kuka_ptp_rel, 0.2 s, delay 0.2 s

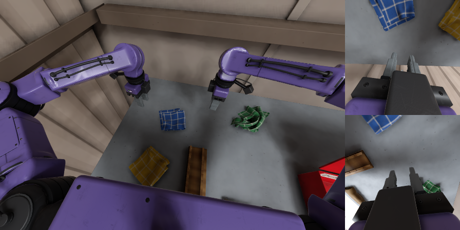R joints 121 34 64 100 -38 -94 6, 498 -121 168, 0 0 -100, 98 -18 0, 35. L joints 102 55 88 112 -43 -115 -9, 463 199 172, 0 0 -100, -97 26 -1, 30. Torso joints 747. Base. Head 9 56. Camera 121 11 601, 55 8 -83, 15 -99 0

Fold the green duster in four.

R: PTP_REL {A1 0.02, A2 -0.16, A3 0.02, A4 -0.04, A5 0.05, A6 -0.02, A7 0.11}
L: PTP_REL {A1 -0.03, A2 0.19, A3 0.02, A4 0.07, A5 -0.03, A6 0.04, A7 -0.13}
SET_base({forward 0.0, left 0.0, turn_left -6.17})
